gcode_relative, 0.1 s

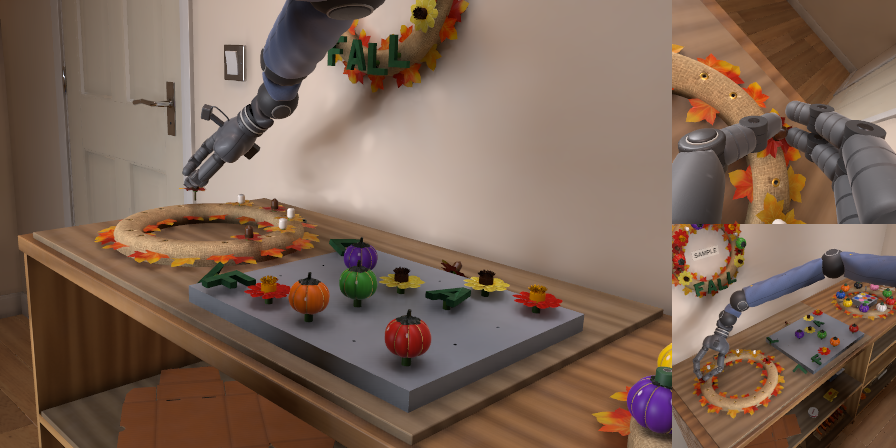R 963 153 106, 0 77 -64, 86 33 40, 3, tips 0 -14 175, 15 11 177, -15 13 178. Camera -162 -802 372, 85 47 -24, 49 -87 3

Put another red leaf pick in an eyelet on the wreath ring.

G91 G1 X2.0 Y-1.9 Z-0.6 A-0.5 B-0.4 C0.0 S0.0
M100 (middle) 0.0 -1.4 -1.3
